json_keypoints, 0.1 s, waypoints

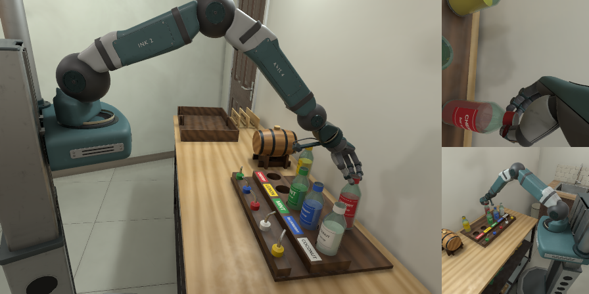R 694 -385 192, 11 -62 -78, 99 17 0, 21, tips 16 26 124, 24 62 125, 7 61 125. Base. Camera -22 -701 540, 53 75 -39, 83 -55 8
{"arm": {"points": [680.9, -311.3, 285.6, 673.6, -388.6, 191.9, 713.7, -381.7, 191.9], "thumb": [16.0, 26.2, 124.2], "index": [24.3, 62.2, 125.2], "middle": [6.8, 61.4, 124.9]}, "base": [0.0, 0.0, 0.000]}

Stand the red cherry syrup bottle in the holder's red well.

{"arm": {"points": [681.0, -263.8, 310.6, 679.9, -340.1, 217.0, 705.9, -335.8, 216.9], "thumb": [16.9, 44.1, 119.2], "index": [22.3, 53.5, 122.4], "middle": [6.2, 53.5, 121.1]}}
